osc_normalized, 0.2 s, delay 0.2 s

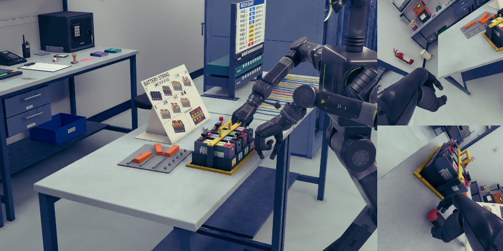R 343 -340 26, 25 -19 -95, 62 78 1, 46, tips 15 16 124, 24 77 125, 6 77 126, -10 40 66, -22 39 59. L 365 371 202, 0 0 -100, -99 17 0, 6, tips 16 -32 124, 16 -62 126, 6 -43 74, -10 -40 66, -22 -39 59. Base. Camera 680 1857 792, -5 -95 -31, -100 5 0

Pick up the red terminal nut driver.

[-0.003, 0.001, -0.001, 0.000, 0.000, 0.000, 0.06, 0.000, 0.000, 0.000, 0.000, 0.000, 0.000, 0.000, 0.000, 0.000, 0.000, 0.000, 0.000, 0.000, 0.000, 0.000, 0.000, 0.000, 0.000, 0.000, 0.000, 0.000, 0.87, 0.000, 0.000, 0.000, 0.000, 0.000, 0.000, 0.000, 0.000, 0.000, 0.000, 0.000, 0.000, 0.000, 0.000, 0.000, 0.000, 0.000, 0.000]
